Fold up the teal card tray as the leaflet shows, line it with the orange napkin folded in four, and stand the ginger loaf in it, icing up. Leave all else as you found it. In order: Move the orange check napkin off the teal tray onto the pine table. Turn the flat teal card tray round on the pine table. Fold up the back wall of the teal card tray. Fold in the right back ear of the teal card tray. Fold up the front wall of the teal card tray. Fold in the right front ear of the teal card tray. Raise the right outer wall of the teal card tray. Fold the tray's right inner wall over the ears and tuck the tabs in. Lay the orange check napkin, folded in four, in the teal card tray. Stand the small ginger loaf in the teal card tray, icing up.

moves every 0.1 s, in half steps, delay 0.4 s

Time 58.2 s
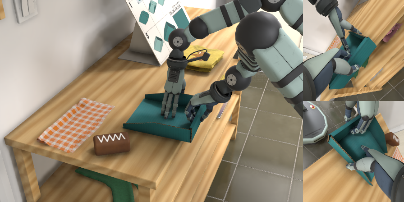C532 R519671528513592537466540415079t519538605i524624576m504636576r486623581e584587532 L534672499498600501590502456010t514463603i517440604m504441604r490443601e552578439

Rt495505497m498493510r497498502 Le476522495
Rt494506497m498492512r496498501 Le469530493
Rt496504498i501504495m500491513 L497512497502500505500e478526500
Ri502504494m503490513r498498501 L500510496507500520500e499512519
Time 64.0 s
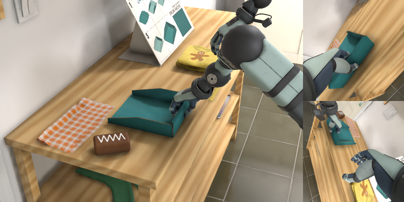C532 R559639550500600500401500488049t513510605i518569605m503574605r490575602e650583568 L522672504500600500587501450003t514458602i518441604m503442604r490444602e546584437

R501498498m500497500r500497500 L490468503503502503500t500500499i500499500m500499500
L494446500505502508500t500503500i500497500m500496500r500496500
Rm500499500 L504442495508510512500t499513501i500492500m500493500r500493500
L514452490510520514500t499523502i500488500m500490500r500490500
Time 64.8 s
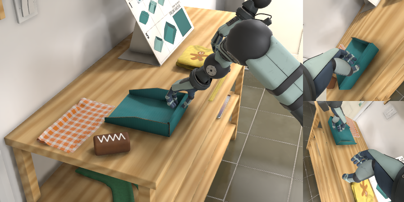C532 R559639551500600500401500488046t513510605i518569605m503569605r490569602e650583568 L520662505494600505584508446020t514468603i518434605m503436605r490437602e547580433

L503532499t500502500i500503500m500502500r500502500
L501526496i500503500m501502501
L501530496i500503500
L501532496
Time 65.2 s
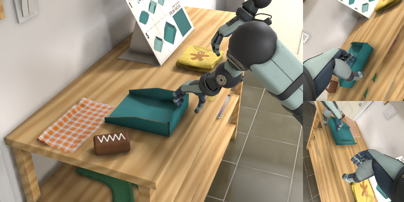C532 R559639550500600500401500488046t513510605i518569605m503569605r490569602e650583568 L525662502487598512574518435046t513486604i518426605m503429605r490431602e547578425

Li500504500m501501503
hold
Lm501502503
Li499504500m501501504
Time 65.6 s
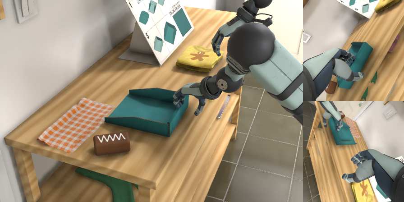C532 R559639550500600500401500488046t513510605i518569605m503569605r490569602e650583569 L525664502484598514574521436046t513488604i518428605m503431603r490433602e546579427

L504526495t500502500i499502500m501499504r500498500
L505504493m502498504
L504478495i500501500m502498504
L501456496i500499500
L495444492497504497500i501500500m500500499
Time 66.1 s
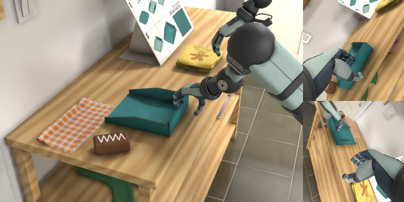C532 R559639550500600500401500488046t513510605i518569605m503569605r490569602e650583569 L525664503483597515574522436045t513488604i518429605m503432603r490433602e546579427

L464458470496520499500m499502498e481510425
L432478449494536498500i500501500
L412492437493544495500
L412494437493546497500i500501500
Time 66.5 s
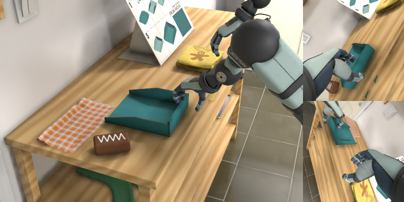C532 R558639551500600500401500488046t513510605i518569605m503569605r490569602e650583568 L525659502486598512574518435047t513490604i517430605m505429608r490431602e548576424

L417494441494548500500
L419498442494548500500
L417506441494546498500
L417512441493544497500
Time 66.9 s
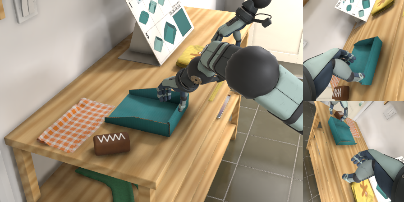C532 R558639550500600500401500488046t513510605i518569605m503569605r490569602e650583568 L510653492492599510555513417046t513490604i517431605m504431606r490431602e543581405

L417514441492546499500
L420514445492546499500
L426514447494542498500
L433512451494538498500
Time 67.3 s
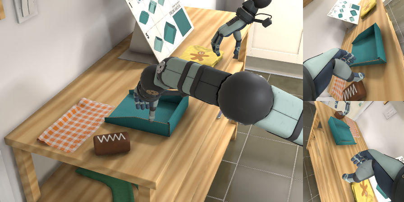C532 R559639550500600500401500488046t513510605i518569605m503569605r490569602e651583568 L492654480497600507523508403046t513490604i518431605m504431606r490431602e539589396

L456508464496526499500
L484502485
L500496496
hold
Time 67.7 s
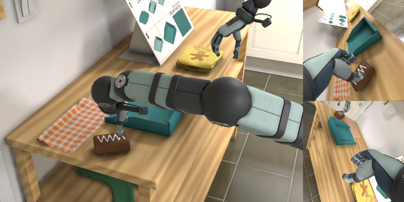C532 R559639550500600500401500488046t513510605i518569605m503569605r490569602e651583568 L475657468500600503491503400046t513490604i518431605m504431606r490431602e533596405

hold
hold
hold
L503498497
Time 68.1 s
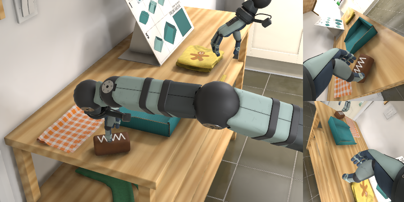C532 R559639550500600500401500488046t513510605i518569605m503569605r490569602e651583568 L471658465501600502483502402046t513490604i518431605m504431606r490431602e531602411

L506498496
hold
hold
hold
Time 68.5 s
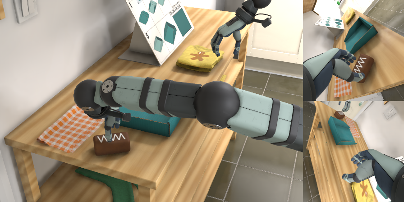C532 R559639550500600500401500488046t513510605i518569605m503569605r490569602e651583568 L471658465501600502483502401046t513490604i518431605m504431606r490431602e531602412

B504504495
B514511484
B526520471
B536528460
B543534452
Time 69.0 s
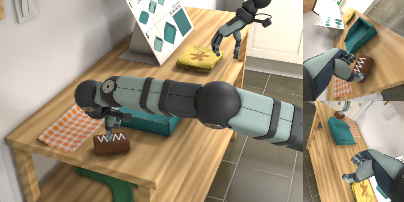C532 R559639550500600500401500488046t513510605i518569605m503569605r490569602e651583568 L471658465501600502483502401046t513490604i518431605m504431606r490431602e531601411

B546535449
B544533451
L506494500499500502500 B538529458
B529523467
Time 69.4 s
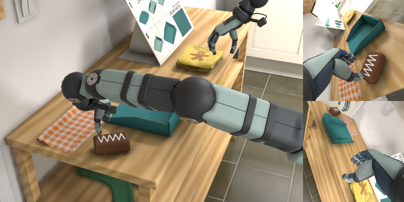C532 R555639553500600500400500496046t513510605i518569605m503569605r490569602e647583564 L461657475501600501476502403046t513490604i518431605m504431606r490431602e515602417

B517514480
hold
hold
hold
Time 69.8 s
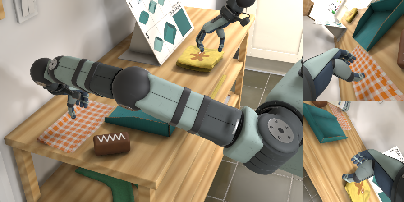C532 R546639559501600500401501510046t513510605i518569605m503569605r490569602e640583556 L442658495501600501462501408046t513490604i518431605m504431606r490431602e488601429

hold
hold
hold
hold
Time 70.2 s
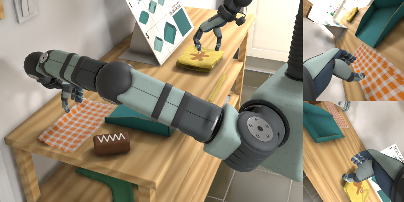C532 R545639560500600500401500514046t513510605i518569605m503569605r490569602e639583554 L438657500501600501459501409046t513490604i518431605m504431606r490431602e482601432

hold
hold
hold
L506546502500494500500
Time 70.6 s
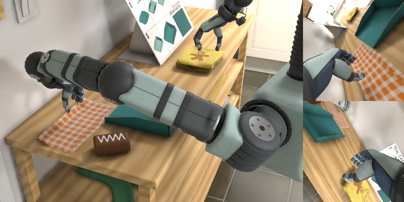C532 R544639560500600500401500514046t513510605i518569605m503569605r490569602e638583554 L438658500501600501459501409046t513490604i518431605m504431606r490431602e482601433

L512588507500488500500
L509582504
L504550500
L503528497
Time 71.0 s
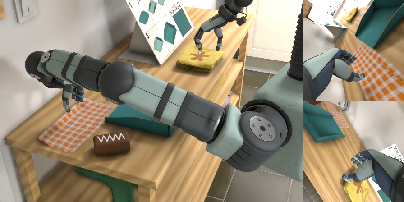C532 R545639560500600500401500514046t513510605i518569605m503569605r490569602e638583554 L438657500500600501459501409046t513490604i518431605m504431606r490431602e482601432

L501518498
L501512498
hold
hold
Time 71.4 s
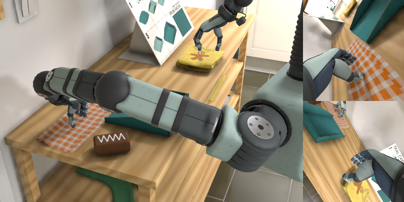C532 R545639560500600500401500514046t513510605i518569605m503569605r490569602e638583554 L440673501501600501464501407046t513490604i518431605m504431606r490431602e480606431

hold
Lt499498501i500502500m500502500r500502500
Lt499495500i500505500m500505500r500505500
Li500505500
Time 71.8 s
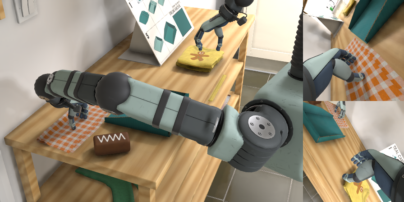C532 R545639560500600500401500514046t513510605i518569605m503569605r490569602e638583554 L440674501500600501463501407047t513491604i518431605m504431605r490431602e480607432

Li500505500m500505500r500505500
Lt499495500i500505500m500505500r500504500
Li500505500m500505500r500504500
Lt499495500i500505500m500505500r500504500
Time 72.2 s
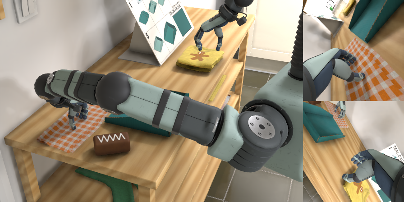C532 R545639560500600500401500514046t513510605i518569605m503569605r490569602e638583554 L440674501500600501464501407043t513490604i518434605m504434605r490434602e480607432

Li500505500m500505500r500504500
Lt500494500i500505500m500505500r500504500
Li500505500m500505500r500504500
Lt500494500i500505500m500505500r500504500
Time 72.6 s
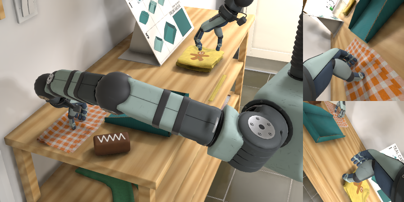C532 R545639560500600500401500514046t513510605i518569605m503569605r490569602e638583554 L440674501500600501464501407037t513489604i518440605m504440605r490439602e480607432

Lt500494500i500505500m500505500r500504500
Lt500493500i500505500m500505500r500504500
Lt500493500i500506500m500505500r500504500
Lt500493500i500506500m500505500r500504500
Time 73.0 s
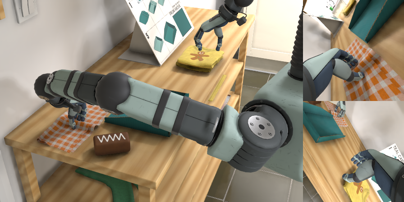C532 R545639560500600500401500514046t513510605i518569605m503569605r490569602e638583554 L440674501500600501464501407031t513488604i518444605m504445605r490443602e480607432

Lt500492500i500506500m500506500r500504500
Lt500492500i500506500m500506500r500504500
Lt500491500i500506499m500506500r500504500
Lt500495499i500506498m500506499r500504500
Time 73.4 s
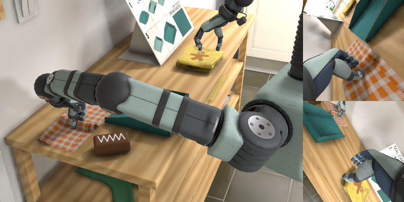C532 R545639560500600500401500514046t513510605i518569605m503569605r490569602e638583554 L440674501500600501464501407021t513485605i518451606m504452606r490449602e480607432

Lt501488498m500502499r500506500
Lt502475492i498511495m500505496r500508500
Lt504464485i498516492m500508495
Lt505466483i497516491m501508495
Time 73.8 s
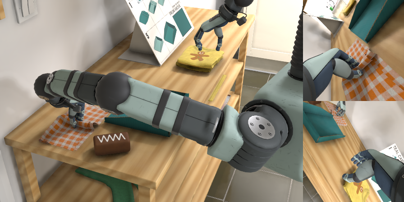C532 R545639560500600500401500514046t513510605i518569605m503569605r490569602e638583554 L440674501500600501464501407010t512481605i518458605m504458606r490454602e480607432

Lt505466483i495516491m500510495r500501500
Lt505466483i497519489
Lm501511495
Lt505465482i497520488m501511494
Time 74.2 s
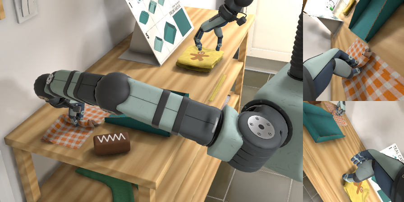C532 R545639560500600500401500514046t513510605i518569605m503569605r490569602e638583554 L440674501500600501464501407000t512474604i519462604m505461604r490461602e480607432

L503508497
hold
L501508496
hold
L501506496
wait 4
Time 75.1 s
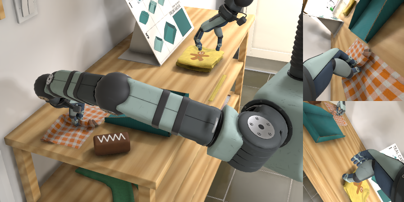C532 R545639560500600500401500514046t513510605i518569605m503569605r490569602e638583554 L440674501500600501463501407000t512473604i518461604m504462605r490462602e480607431

L501504496
hold
L501502496
L503490497
L503474497
L501456496
L501450496
L503466499
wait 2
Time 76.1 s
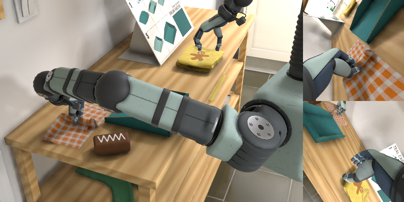C532 R545639560500600500401500514046t513510605i518569605m503569605r490569602e638583554 L440671501501600501463501407000t512472604i518461605m504462605r490462602e480606431

hold
hold
L503462497500496500500
L505426498500494500500
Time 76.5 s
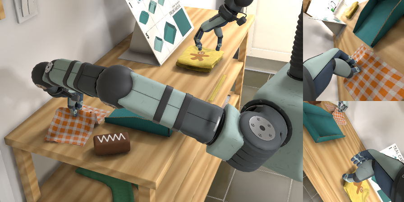C532 R545639560500600500401500514046t513510605i518569605m503569605r490569602e638583554 L440665501500600501464501407000t512472604i518461605m504462605r490462602e481603431

L507412498499494502500
L507414498497494501500
L505414498498494499500
L509418499500490500500
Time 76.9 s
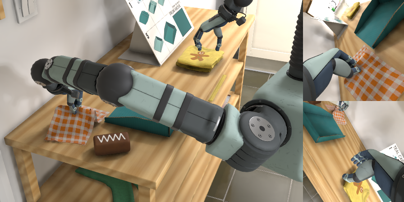C532 R545639560500600500401500514046t513510605i518569605m503569605r490569602e638583554 L440660501500600501465501406000t512472604i518461605m504462605r490462602e482601430

L533430508500464500500
L561444519500436500500e534440449
L581456524500424500500t506465482
L587466524498422499500
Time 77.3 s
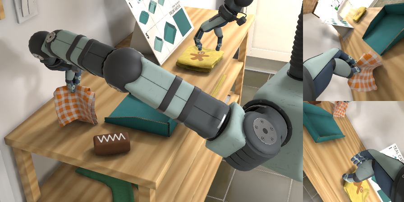C532 R545639560500600500401500514046t513510605i518569605m503569605r490569602e638583554 L441642501500600500470500405000t512472604i518461605m504462605r490462602e486593430

L592478524500430500500
L595486525500436500500
L598490524501440498500
L599492520501442498500
